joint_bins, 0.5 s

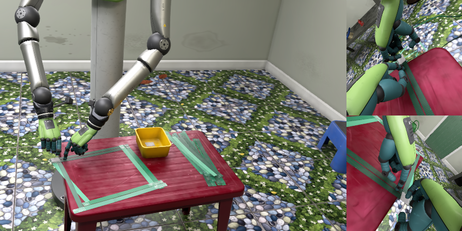R joints 31 7 -87 38 43 -8 7, 452 -14 499, -1 -1 -100, 70 72 -1, 20, tips 17 23 106, 17 71 107, 6 44 75, -10 40 66, -21 39 60. L joints 15 12 -47 50 39 -26 -27, 424 90 496, -8 9 -99, -70 71 12, 0, tips 33 -78 94, 28 -113 121, 5 -41 64, -10 -38 59, -22 -37 55. Camera 1604 680 1397, -87 -18 -47, -26 96 11

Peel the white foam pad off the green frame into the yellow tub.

128 128 126 127 130 130 128 52 128 128 128 128 128 128 128 128 128 128 128 128 128 128 128 116 126 132 142 104 125 145 0 128 128 128 129 129 128 128 128 128 128 128 128 128 128 128
